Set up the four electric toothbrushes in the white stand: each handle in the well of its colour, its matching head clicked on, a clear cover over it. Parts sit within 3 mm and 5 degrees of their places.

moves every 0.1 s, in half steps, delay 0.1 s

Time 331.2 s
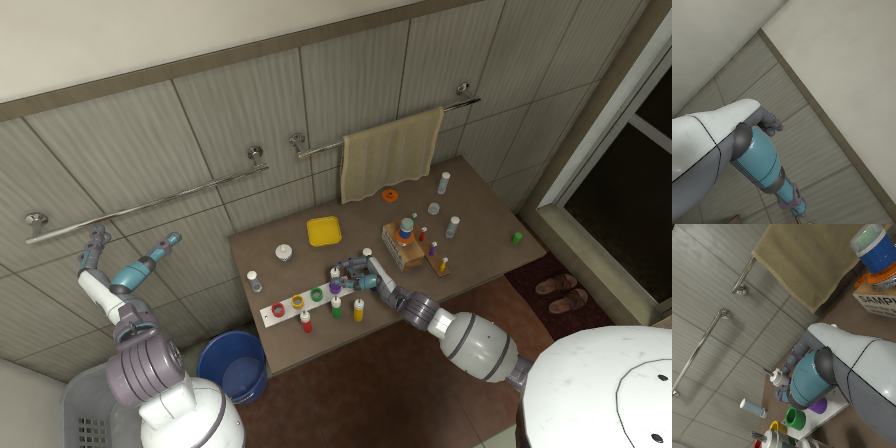C555 R491746384401512502502503600008t519538653i523577656m509556578e638746289 L400643348511509599599497489119t521513652i530370654m506370654e456737242

R500510500
R500506500
hold
hold
Re509496511
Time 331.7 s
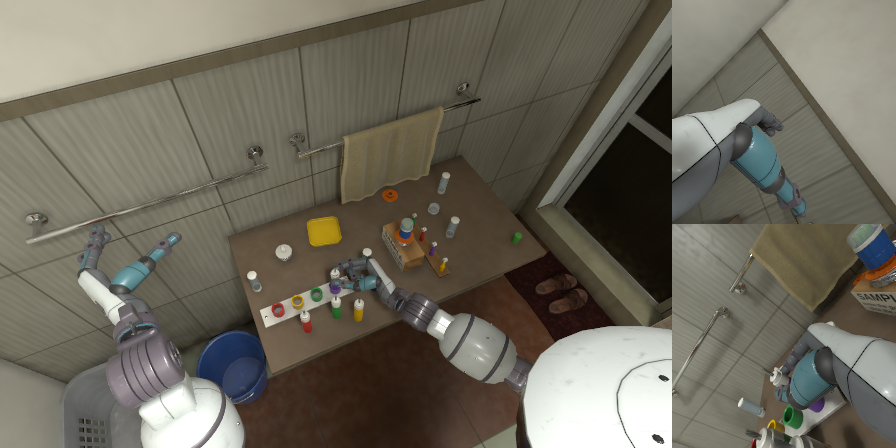C555 R491747384401511502502503600008t519538653i523577656m509556578e638747289 L400643348511509599599497489119t521513652i530370654m506370654e456737242

Re515492520
R502502501e518490527
Re520488528
Re520488531
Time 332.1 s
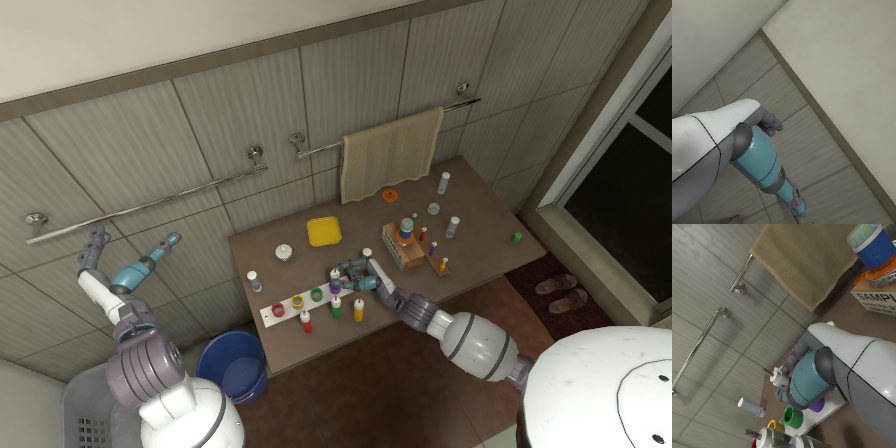C555 R491748384401511502502503600008t520538653i523577656m509556578e641745294 L400643348511509599599497489119t521513652i530370654m506370654e456737242

Re519486532
Re520486535
Re518484537
Re516486530
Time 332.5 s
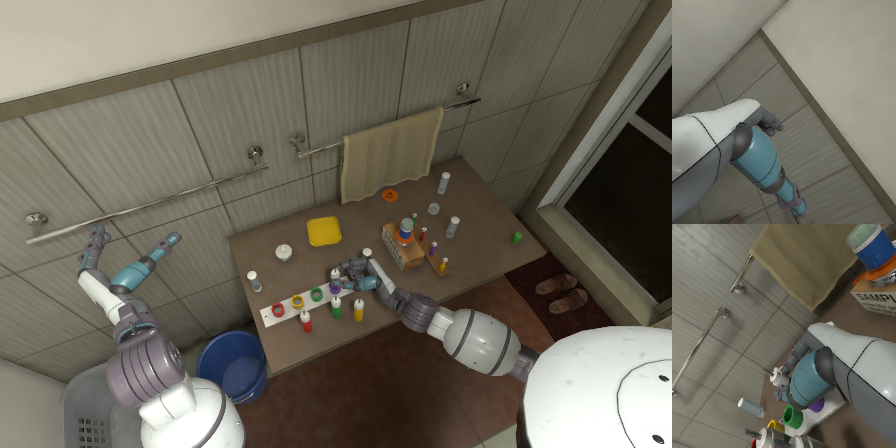C555 R491748384401511502502503600008t520538653i523577656m509556578e645742301 L400643348511509599599497489119t521513652i530370654m506370654e456738242

hold
hold
hold
Rt502523493i504476492
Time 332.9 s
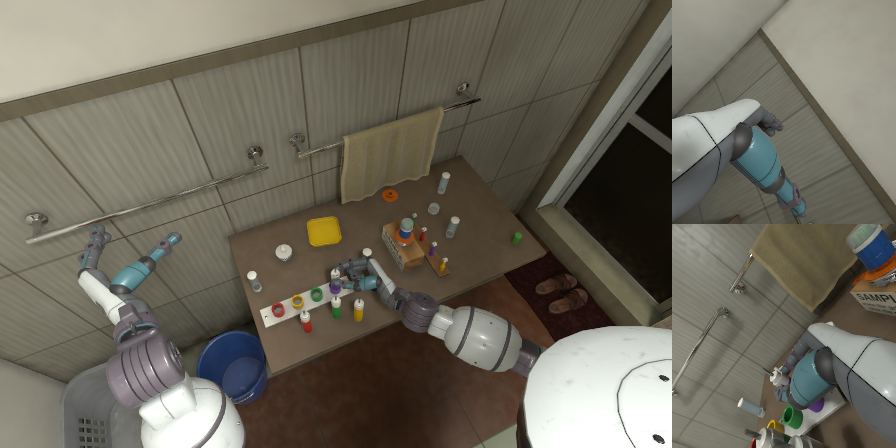C555 R491748383401511501502503600008t520538653i523577656m509556578e646741302 L400643348511509599599497489119t521513652i530370654m506370654e456737242

R499500502t501511497i502488497
Rt500499500i499500500
R500500500i500501500
hold
R507498500t500500499i500501500
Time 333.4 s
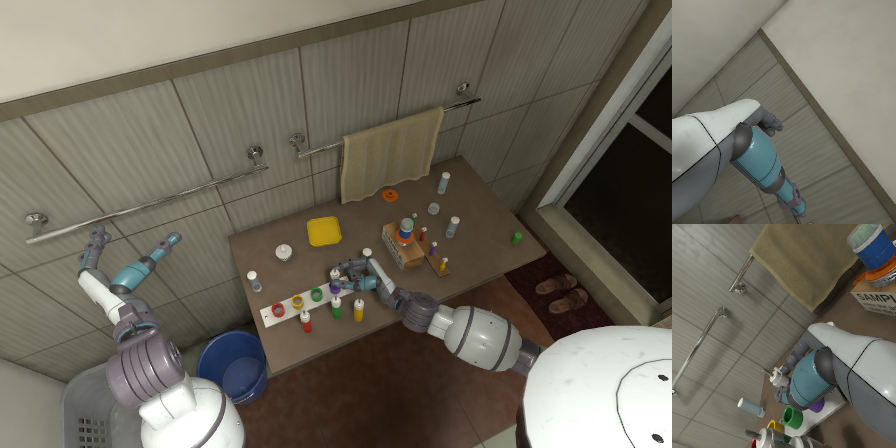C555 R491748383401512501502503600011t519536654i523580656m509556578e646741303 L400643348511509599599497489119t521513652i530370654m506370654e456737242

R519496501t500499500
R537494499t500495500i499505499m500500502
R551490496t501492500i499508499m500499506
R562484491499500497500t502491500i499509499m500499505e563472500
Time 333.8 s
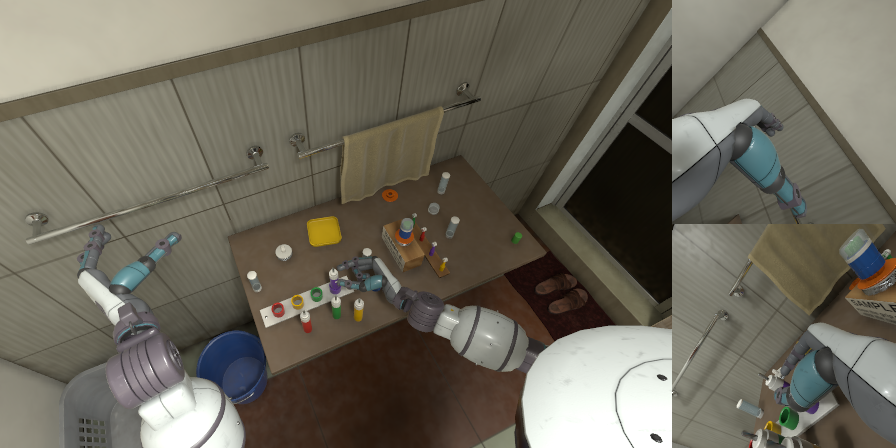C555 R498746383401512502502504600017t519532653i523584655m509556580e652739301 L400643348511509599599497489119t521513652i530370654m506370654e456737242

R564476488499502494500t502493500i499507500m500498509e572464505
R557466483498504492500t501497500m500499509e570460511
R543460476498506492500i500501500m500500507e561460517
R527450468499508487500m500500503e549460528
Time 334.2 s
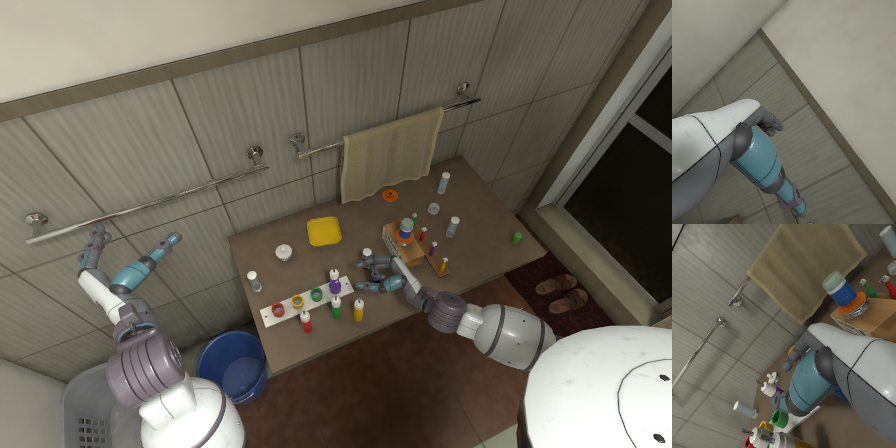C555 R510740380402517505505504600026t521526653i522591655m509554591e667731304 L400643348511509599599497489119t521513652i530370654m506370654e456737242

R514446459498510482500m500501502
R496444449495514475500
R478444439495516472500
R461452432495516468500e431532526
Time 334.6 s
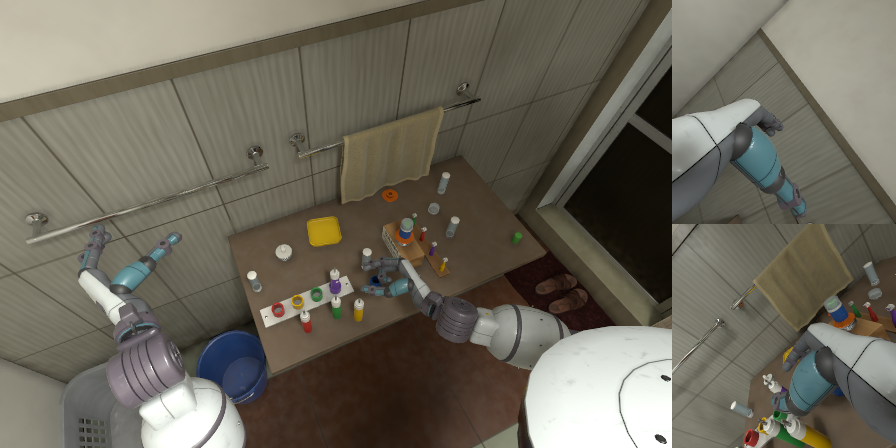C555 R511729370407533514516505599026t521526653i522590655m509555592e668728309 L400643348511509599599497489119t521513652i530370654m506370654e456737242

R448462431494516467500e394552517
R435476432494518467500e362566503
R427488433494518467500e339568487
R421506439495516468500e335558479
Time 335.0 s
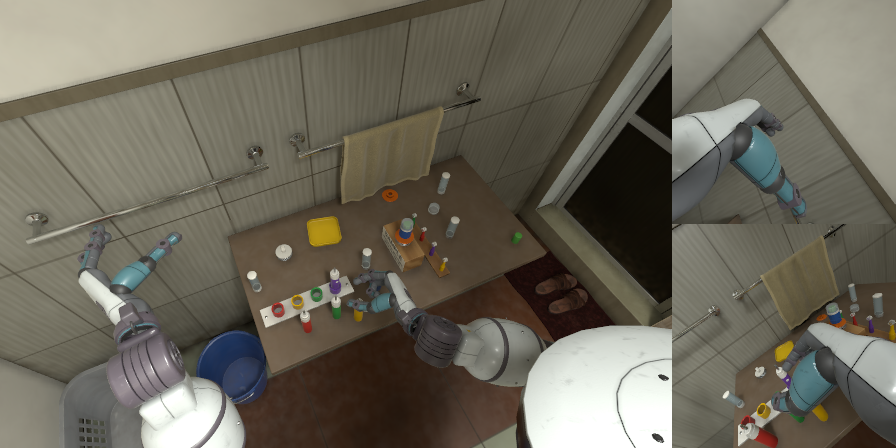C555 R500725356419554524531504595026t521526653i522590655m509555592e642740310 L400643348511509599599497489119t521513652i530370654m506370654e456737242

R421522446495516468500e343546475
R424534458496514473500e366530476
R433538471496510481500e395518479
R445542484497506486500e428510485
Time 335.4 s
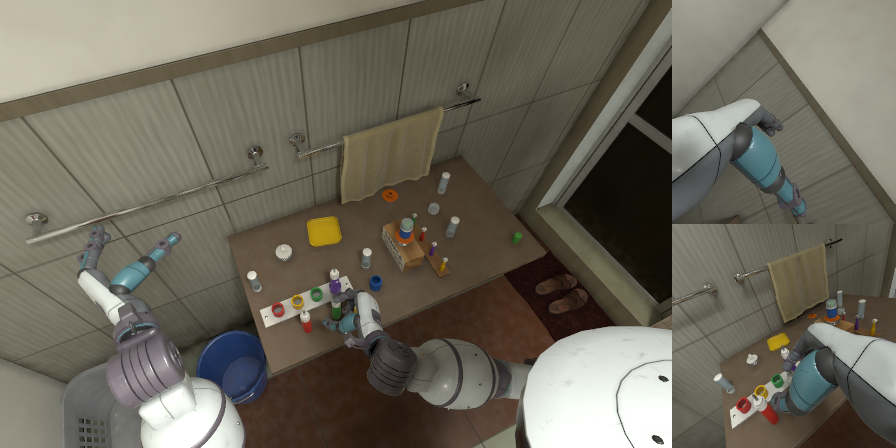C555 R485731348433568530540500591026t521526653i522590655m509555592e615747305 L400643348511509599599497489119t521513652i530370654m506370654e456737242

R457540495498504492500e454506490
R472528505
R484518506
R493508503
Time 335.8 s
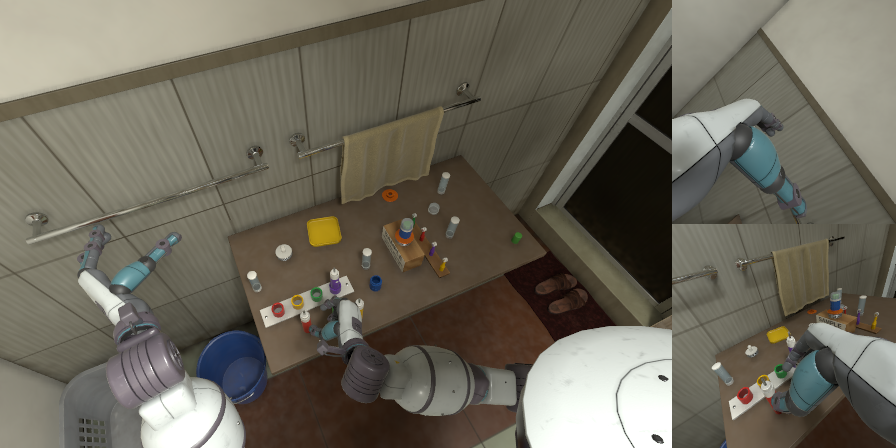C555 R479738348436571531542499591026t521526653i522590655m509555592e608747303 L400643348511509599599497489119t521513652i530370654m506370654e456737242

R497502501
hold
hold
R491510503
R482520509
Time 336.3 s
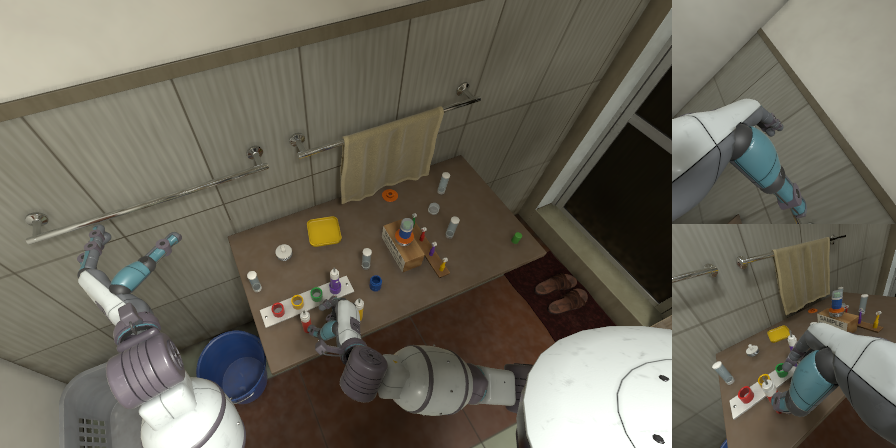C555 R478739348436571530542499591026t521526653i522590655m509555592e608747303 L400643348511509599599497489119t521513652i530370654m506370654e456737242

R474530514
R471534514t500502500i500497500e481498506
R472532512t500506500i500494500
R476526510
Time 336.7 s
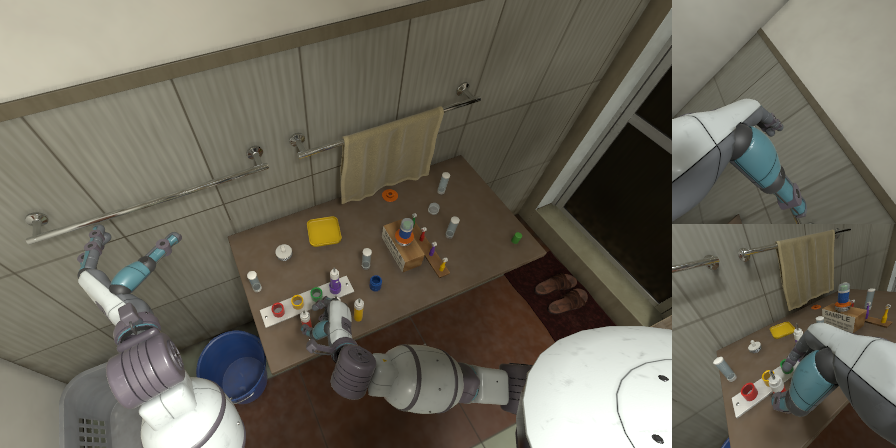C555 R472745351436571530542499591023t521528653i522588655m509555592e604747304 L400643348511509599599497489119t521513652i530370654m506370654e456737242

R484518506t500505500i501494500
R492510504t500504500i501494500
R496504502t500504500i501494500
Rt500505500i501494500
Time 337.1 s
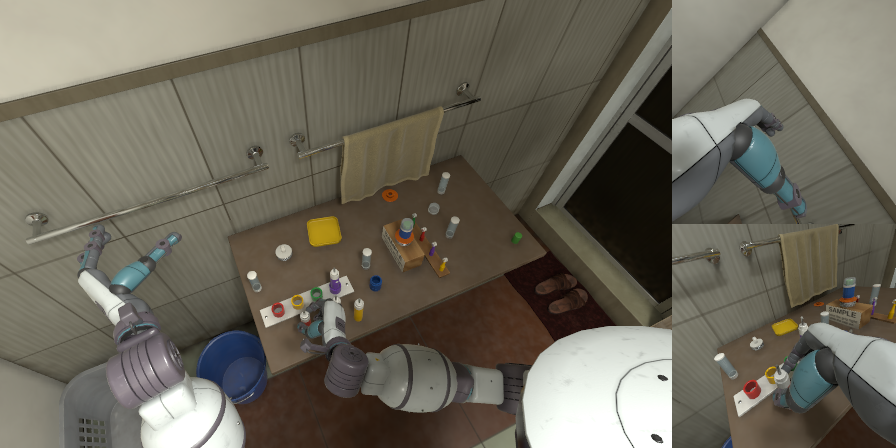C555 R469748352436571530542499591014t521533653i523580655m509555593e603747304 L400643348511509599599497489119t521513652i530370654m506370654e456737242

Rt500505500i501494500
Rt500501500i500498500
Rt500505498i500494498m500500499
Rt501511497i501489496m500499496
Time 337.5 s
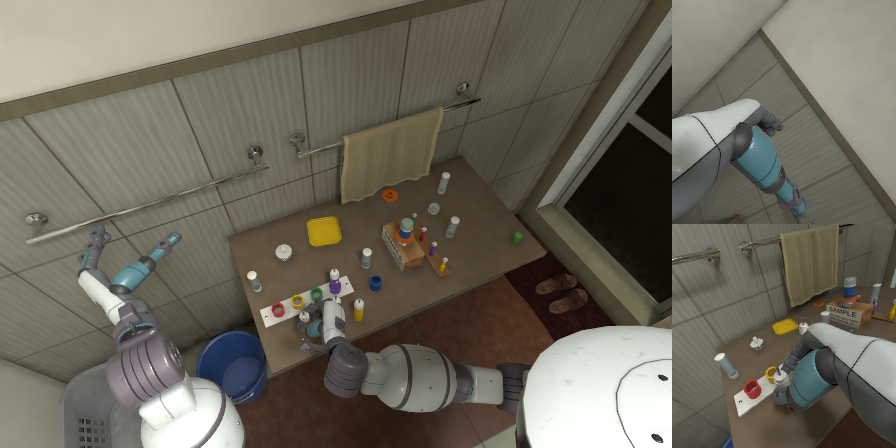C555 R469748352436571530542499591011t521535654i523578655m509555592e602747304 L400643348511509599599497489119t521513652i530370654m506370654e456737242

Rt501515496i502486495
R500492500i502487496m500500496
R500484500t501515496i502487496m500500496
R498474503t502515496m500500496e492496512
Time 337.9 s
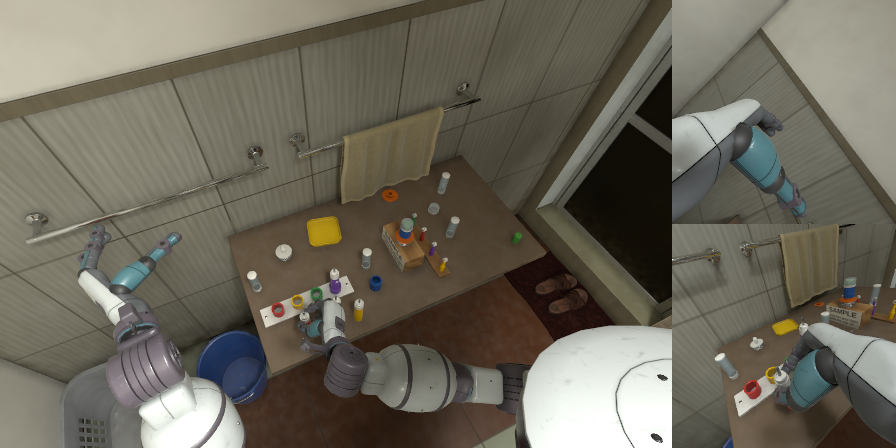C555 R469746352436571530542499591009t521536653i524576654m509554587e602747304 L400643348511509599599497489119t521513652i530370654m506370654e456737242

R494468505500498500500m500500496
R484462513500494500500
R470462519500490500500m500500496
R456462528500484500500e472482541
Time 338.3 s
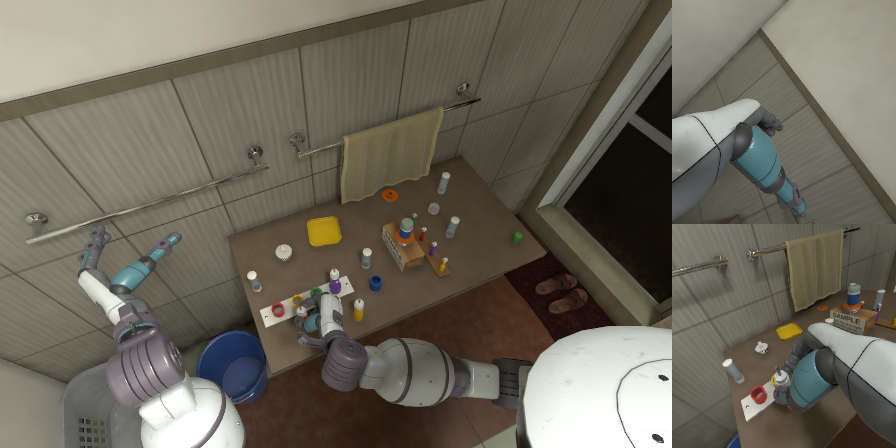C555 R466739354435571528538499592009t521536653i524576654m509554583e598746308 L400643348511509599599497489119t521513652i530370654m506370654e456737242

R447464534500480500500m500500496e469478552
R444468539500478500500e471476553
R444476537500478500500e472478549
R450484534499482502500m500501499e479478541
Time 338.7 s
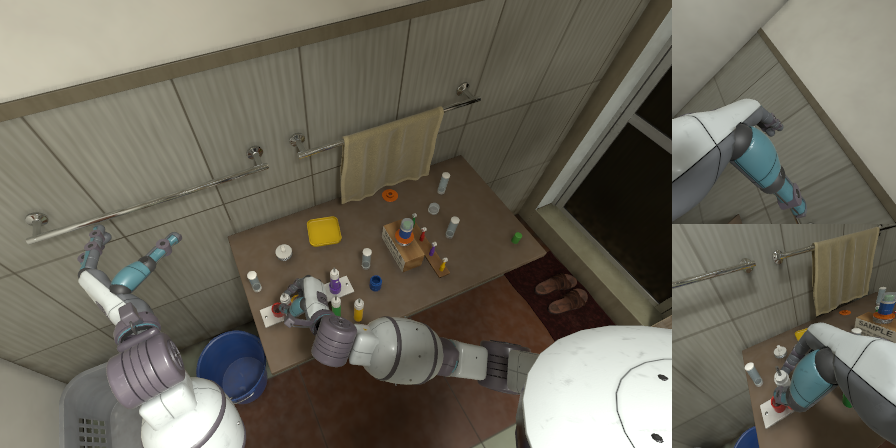C555 R454732361432571518524498597009t521536653i524576654m509554579e592741318 L400643348511509599599497489119t521513652i530370654m506370654e456737242

R460498526499486502500
R472508520500488500500
R483518510500492500500
R493520507
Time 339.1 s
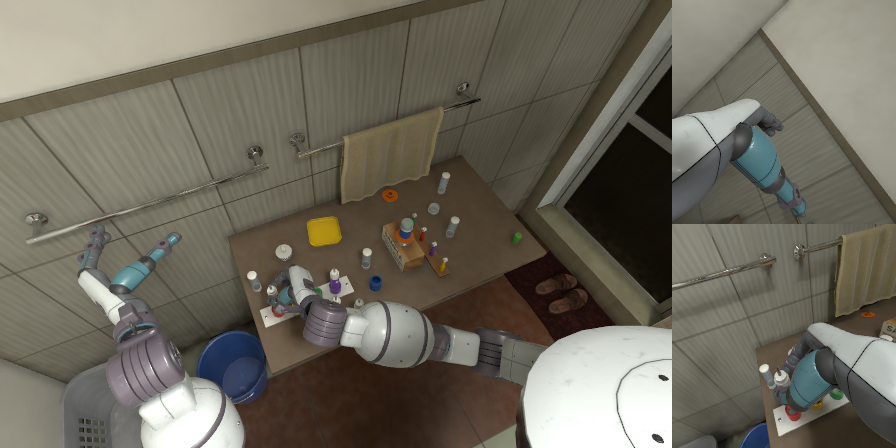C555 R447734365431572512516498599009t521536653i524576654m509555579e589738323 L400643348511509599599497489119t521513652i530370654m506370654e456737242

R499518502
R500510500
hold
hold
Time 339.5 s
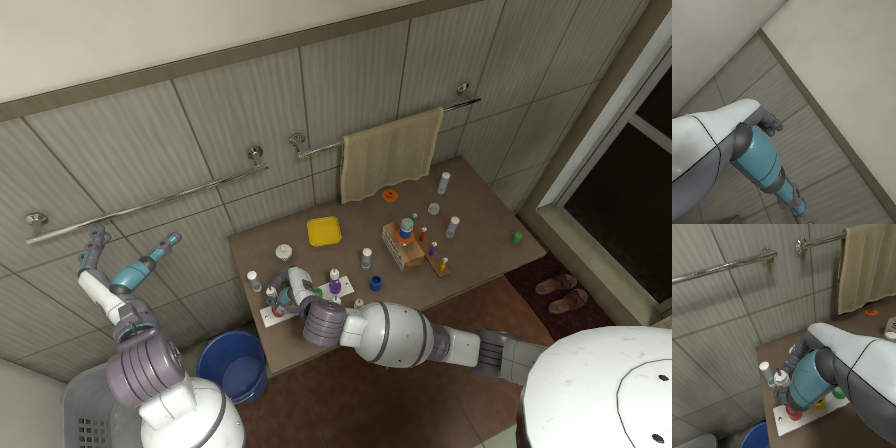C555 R447736365431571512516499599009t521536653i524576654m509555579e590739322 L400643348511509599599497489119t521513652i530370654m506370654e456737242

hold
R502502501
R502506501497500501500
R502508501
R500510500
R500516500e506500502
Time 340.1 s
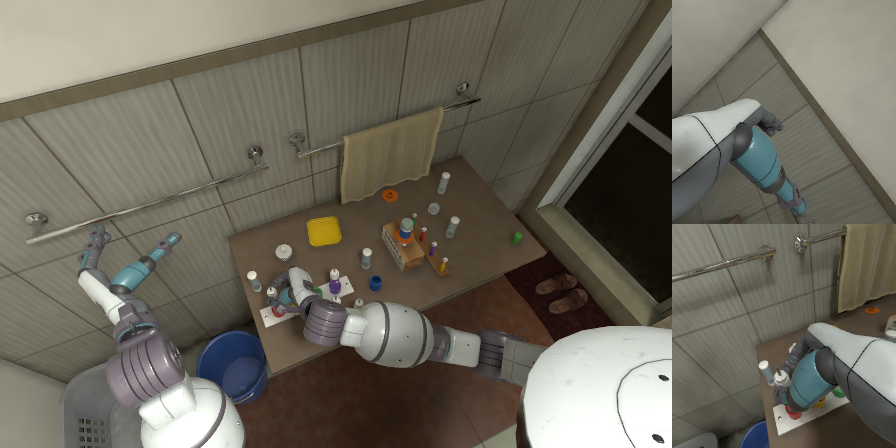C555 R447737365431571511515500599009t521536653i524576654m509555579e590739321 L400643348511509599599497489119t521513652i530370654m506370654e456737242

R501520498
R501522498
R501524498
R500522500
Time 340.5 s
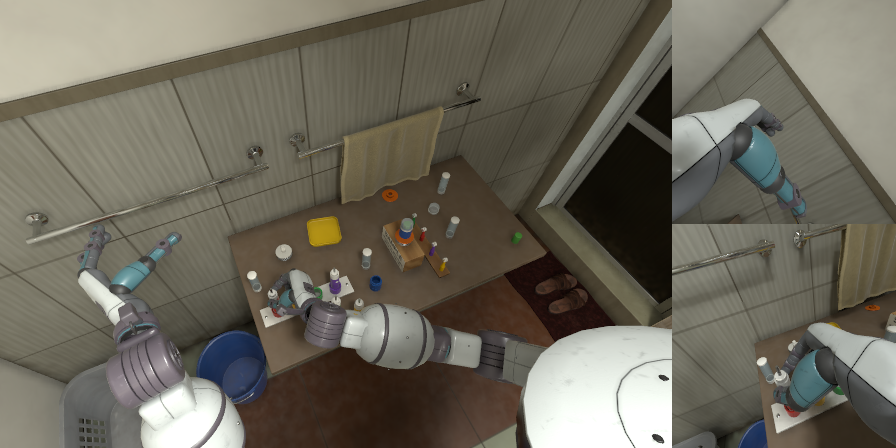C555 R447742365431571511515500599009t521536653i524577654m509555579e592740321 L400643348511509599599497489119t521513652i530370654m506370654e456737242

R500520500
R500514500
R500508500
hold
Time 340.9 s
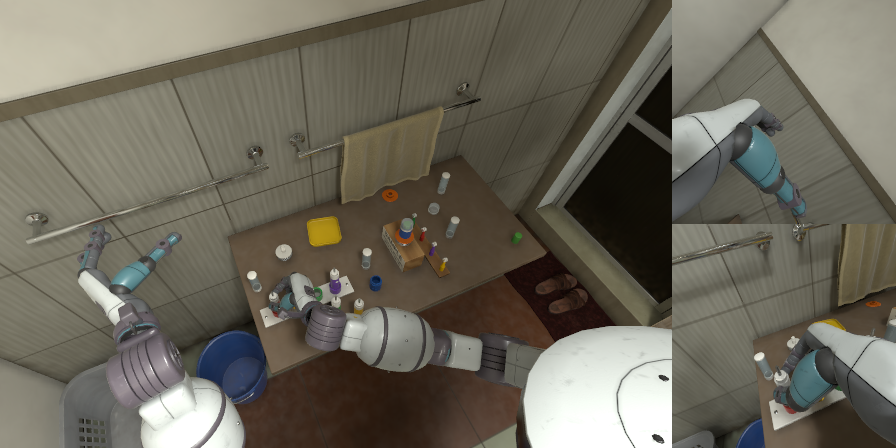C555 R447745365431571511516500599009t521536653i524577654m509555579e592740319 L400643348511509599599497489119t521513652i530370654m506370654e456737242

R500502500
hold
hold
R500498500t502511497i502490497
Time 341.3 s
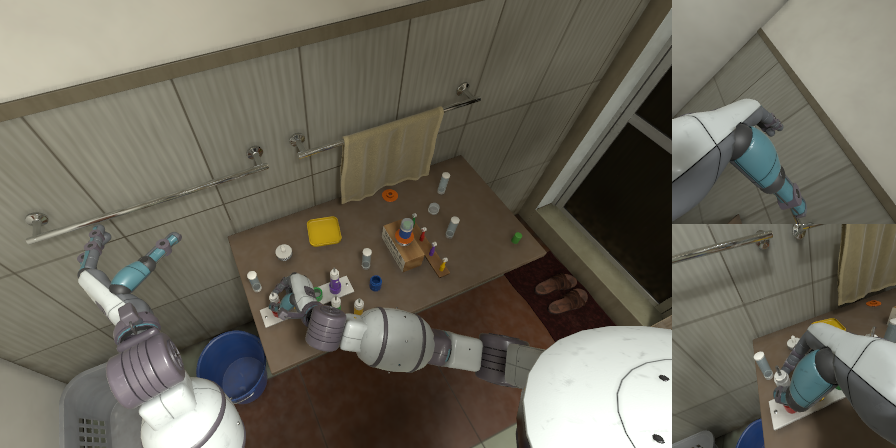C555 R447746365431571511516500599010t522536653i524577655m509555579e592740319 L400643348511509599599497489119t521513652i530370654m506370654e456737242

Rt501504499i501497499
Rt500499500i500501500
R500496500
R506492499t500499500e504498508
R511488498t500499500i499500500e510498510
R521480497t500497500i499503500
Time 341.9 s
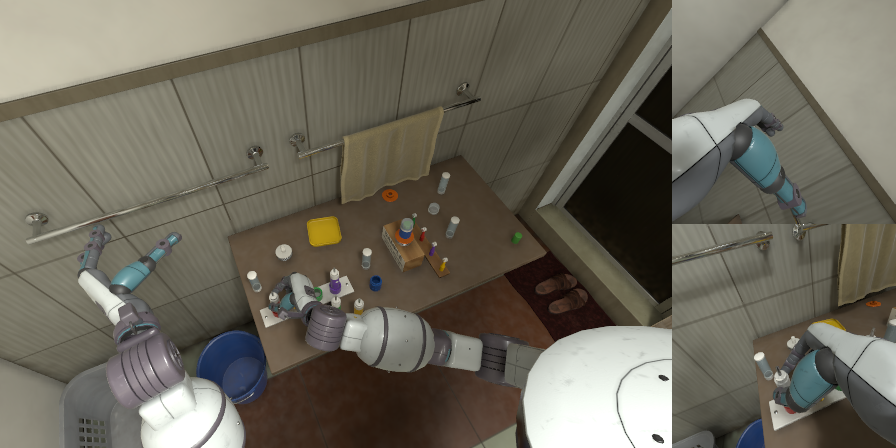C555 R447745365431571511516500599012t521534653i524579655m509555579e593740320 L400643348511509599599497489119t521513652i530370654m506370654e456737242

R532470495t500493500i499508500m500500502
R549466495t500491500i499511500m500499507
R562464494t500494500m500499511e550500508
R578464493499500497500m499498509e564498510
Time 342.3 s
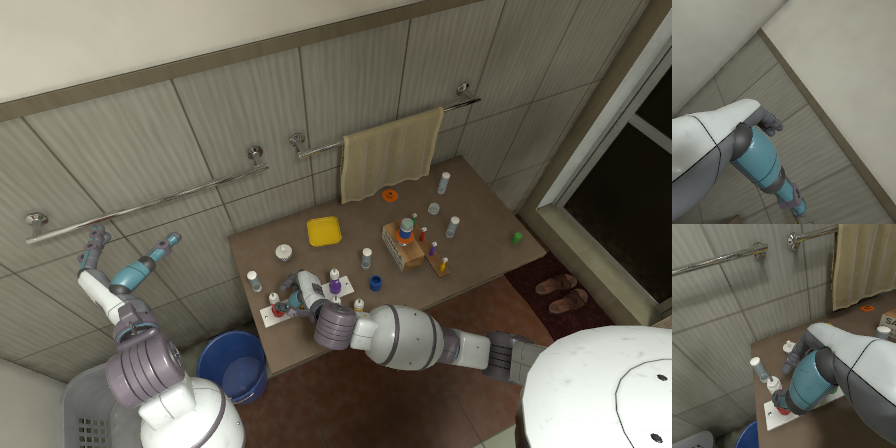C555 R456738364431571511516500599024t521527653i522587655m509555583e601740321 L400643348511509599599497489119t521513652i530370654m506370654e456737242

R591466492m499500507e575498507
R598472492499500497500e585498503
R601478491e589494500
R602482489499500497500m500501501e594490497
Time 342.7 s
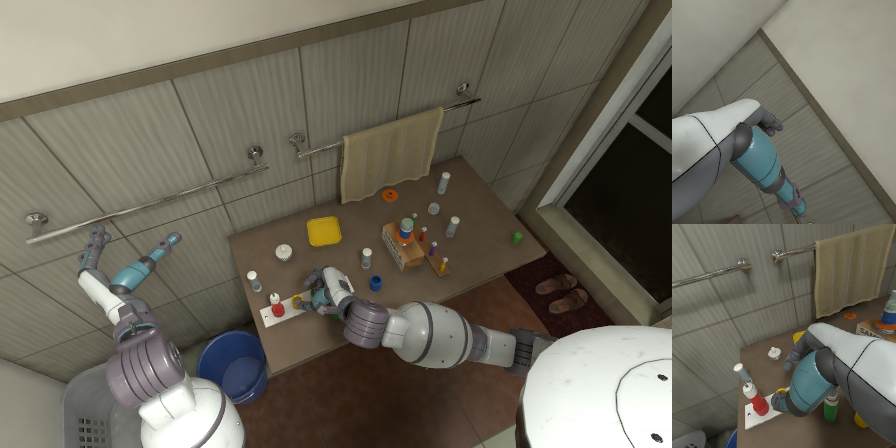C555 R475732362431572511516500599026t521525653i522590655m508554592e618740322 L400643348511509599599497489119t521513652i530370654m506370654e456737242

R603488491501500496500m500500501e598486494
R602494489e602482492
R602500492499498497500m500500501e606478490
R598506492499498497500e606474487
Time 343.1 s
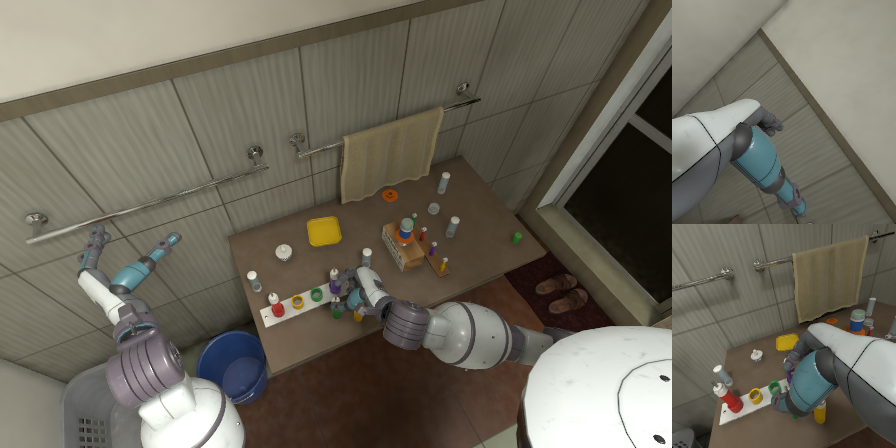C555 R497730360433573512516499599026t521525653i522590655m508554593e639736320 L400643348511509599599497489119t521513652i530370654m506370654e456737241

R588512492499500497500e598470484
R571518495e582472483
R552522494501500498500e565476484
R531524497
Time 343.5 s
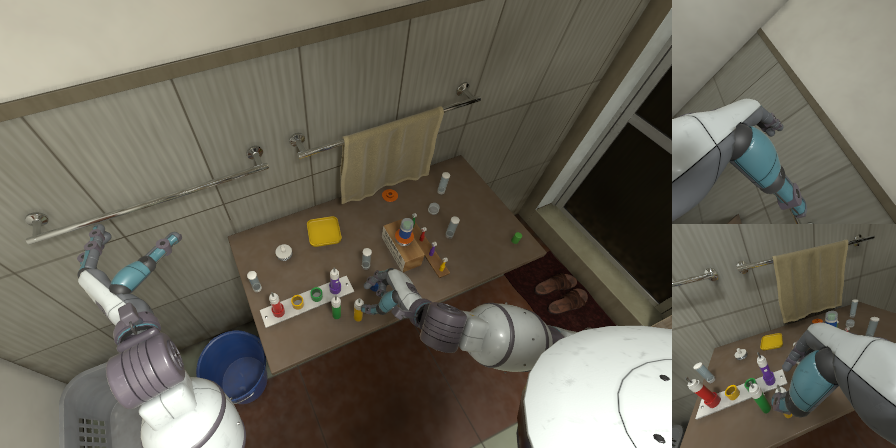C555 R514733359434574511515499599027t521525653i522590655m508554593e657730317 L400643348511509599599497489119t521513652i530370654m506370654e456737242

R514522500
R501520503
R493516503
hold
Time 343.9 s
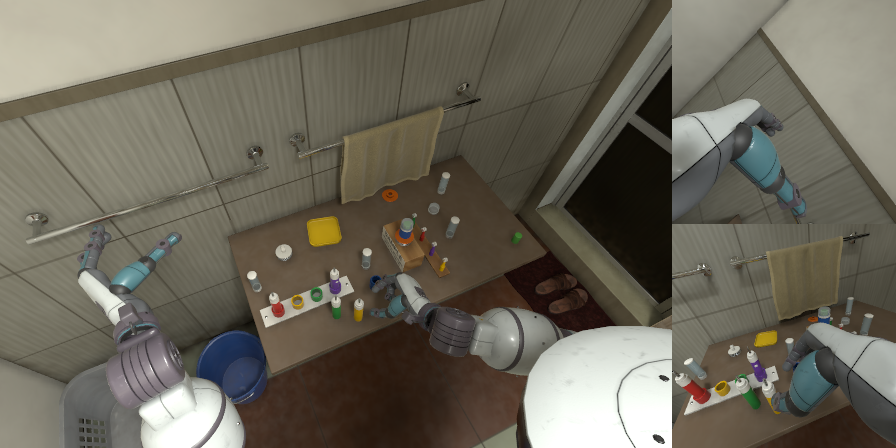C555 R516737359434574512515498599027t521525653i522590655m508554593e660730315 L400643348511509599599497489119t521513652i530370654m506370654e456737242

hold
hold
R500500500
R494506501
R484516501
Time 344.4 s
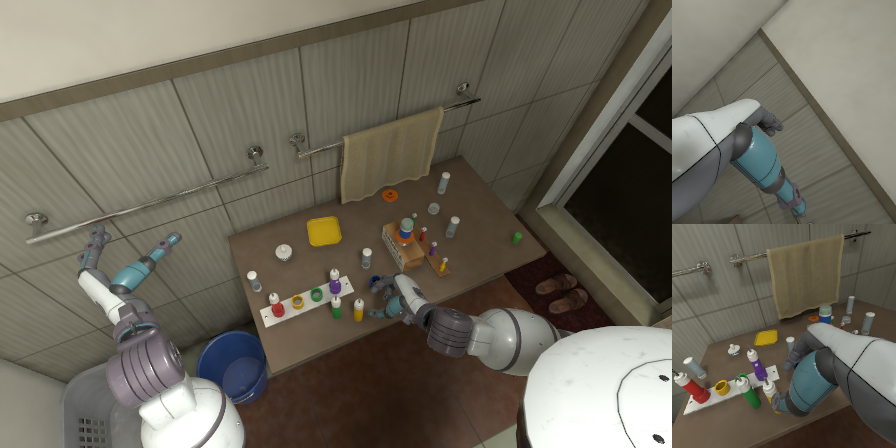C555 R516738359434574512515498599027t521525653i522590655m508554593e659730315 L400643348511509599599497489119t521513652i530370654m506370654e456737242

R477526501498500499500
R471534504e474514499
R471534504t500504500i500496500e474514499
R473532504t500505500i500494500e478512497
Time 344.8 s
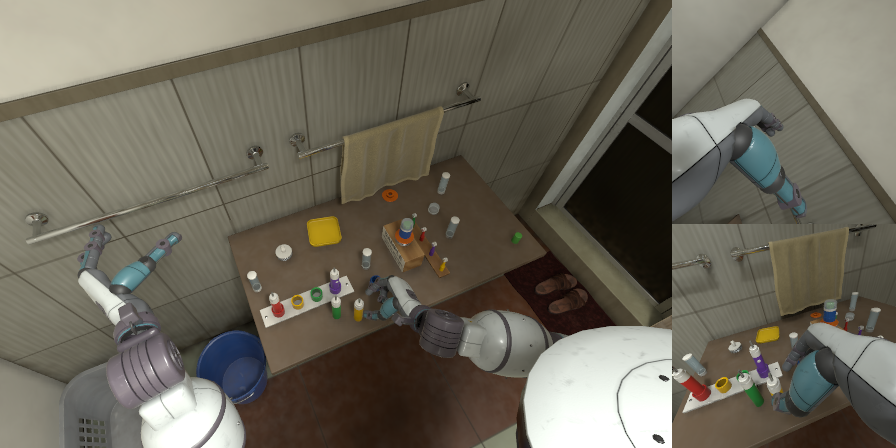C555 R511744360435575511515499599026t521525653i522590655m508554593e654733314 L400643348511509599599497489119t521513652i530370654m506370654e456737242

R479522503t500505500
R488514504t500504500i500494500
R494508501t500504500i501494500
Rt500504500i501494500
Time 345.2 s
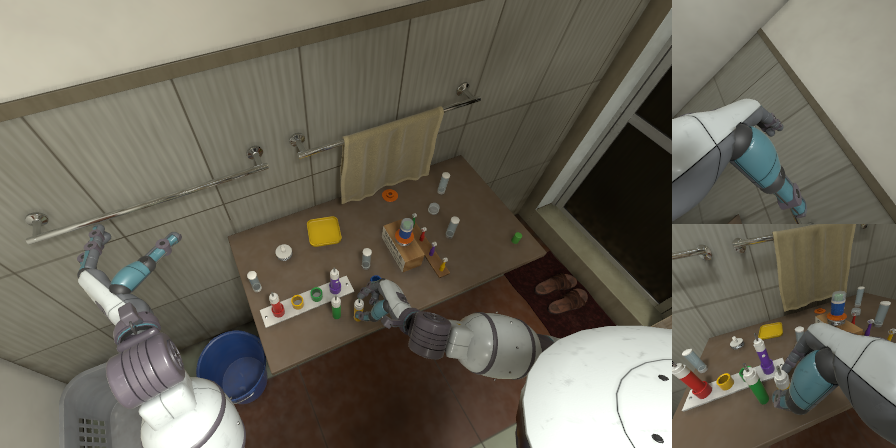C555 R507748361435575511515499599017t521531653i523584655m508554593e651735314 L400643348511509599599497489119t521513652i530370654m506370654e456737242

Rt500504500i501494500
Rt500504500i501494500
Rt500504500i501494500
Rt500502499i500497499
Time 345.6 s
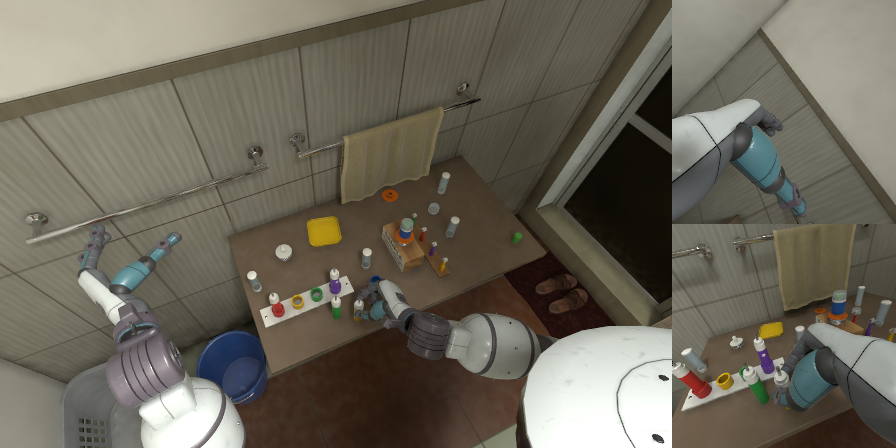C555 R507748361434575511515499599011t521534653i524578655m508554593e651735314 L400643348511509599599497489119t521513652i530370654m506370654e456737242

Rt501508498i501492497m500500497
R500496500t501513496i502487495m500499496
R500490500t501514497
R499476502t501515496i502487496m500500496
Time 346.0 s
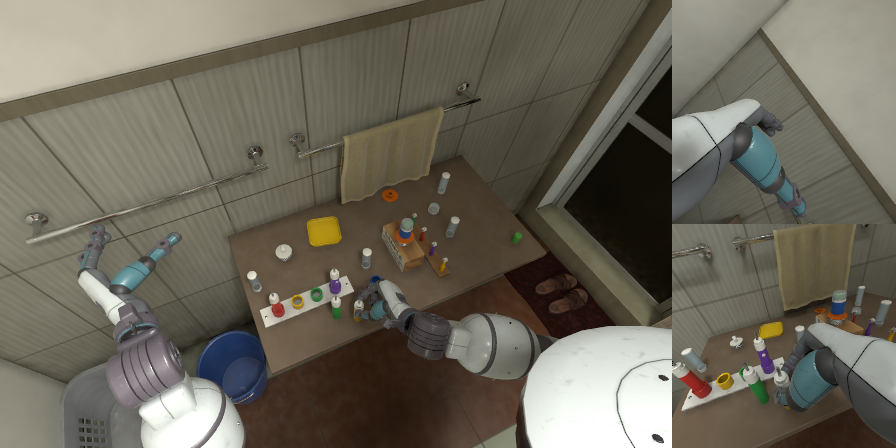C555 R507747361435575511515499599009t521535653i524576654m508554590e651735314 L400643348511509599599497489119t521513652i530370654m506370654e456737242

R499460502m500500496
R498440503m500500496e486496524
R495424504t502514497m500500496e477494533
R490412510e465494541
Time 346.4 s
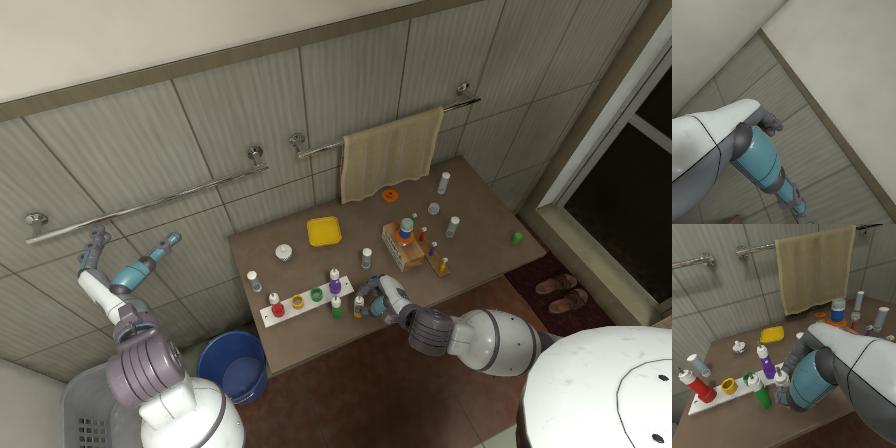C555 R507738361434575511515499599009t521536653i524576655m508554585e648734318 L400643348511509599599497489119t521513652i530370654m506370654e456737242

R483404518m500500496e450494548
R476408525e438494552
R466420528m500500497e431494552
R460438531t503514496m500501498e430494546
